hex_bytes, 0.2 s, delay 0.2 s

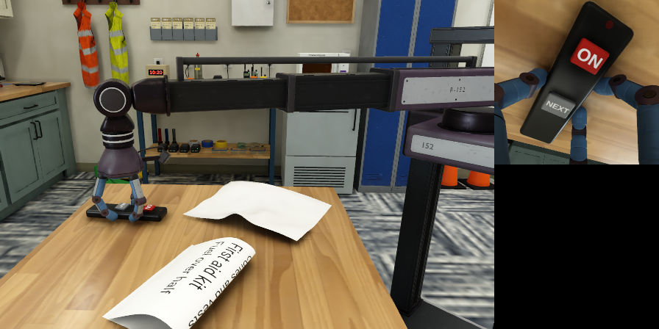R -259 344 715, 0 100 0, -13 0 -99, 48, tips 0 -42 146, 22 16 144, -20 16 145. Camera 1260, 0 31 95, 100 -1 0

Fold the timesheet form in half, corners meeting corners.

7FD7FF71D800800800C5280080080081B80880D7E67EF801
